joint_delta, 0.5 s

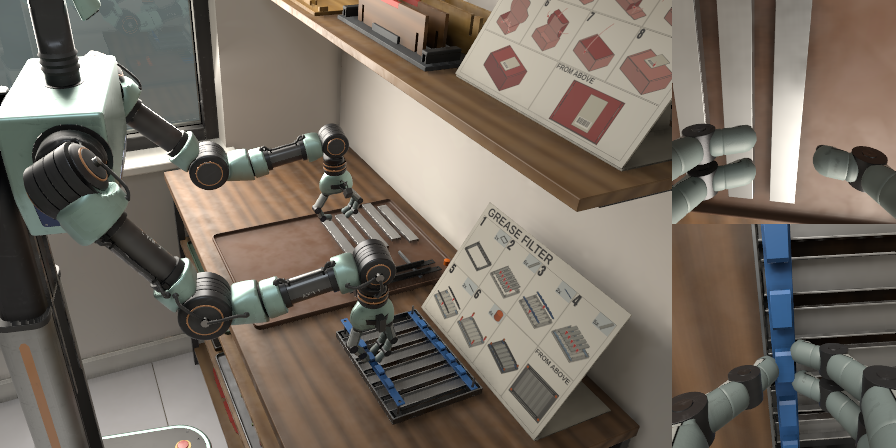R joints 31 6 75 6 -104 -12, 585 -277 61, 3 2 -100, 98 19 4, 7, tips 0 -12 145, 12 13 146, -12 13 147. L joints 39 0 64 -1 -98 11, 634 237 72, 8 1 -100, -98 -19 -9, 33, tips 0 26 129, 12 -24 130, -12 -25 131. Torso joints 803. Base. Camera 284 -1179 974, 20 82 -53, 97 -22 2

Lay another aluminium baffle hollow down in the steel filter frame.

R498498500494502499493t500511495i500491496m500493497 L493501470501537500500t500500500i500501500m500500500 B500500500
